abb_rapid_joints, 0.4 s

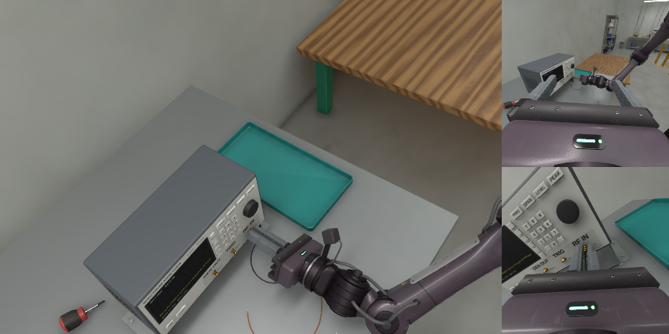R joints 14 31 -64 81 64 -13 -114, 584 -224 89, 98 -18 -1, -16 -87 -47, 8. L joints -21 70 7 117 -32 48 -135, 417 174 299, 21 -98 -7, -98 -21 -5, 110. Torso joints 838. Base. Camera 279 138 906, 38 -49 -78, -87 -47 -13
T_ROB_R: MoveAbsJ [13.6,31.0,-64.2,80.5,63.9,-13.1,-113.6], vmax, fine, tool0;
T_ROB_R: g_MoveTo 8.1;
T_ROB_L: MoveAbsJ [-21.0,69.7,7.1,116.8,-31.8,47.7,-135.3], vmax, fine, tool0;
T_ROB_L: g_MoveTo 110.0;
Set_torso [837.9];
Set_base [0.0,0.0,0.0];

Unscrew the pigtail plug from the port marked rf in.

T_ROB_R: MoveAbsJ [16.7,32.3,-69.3,79.8,66.3,-15.5,-139.4], vmax, fine, tool0;
T_ROB_R: g_MoveTo 23.1;
T_ROB_L: MoveAbsJ [-21.1,69.6,7.1,116.8,-31.8,47.7,-135.3], vmax, fine, tool0;
Set_base [0.0,0.2,0.0];
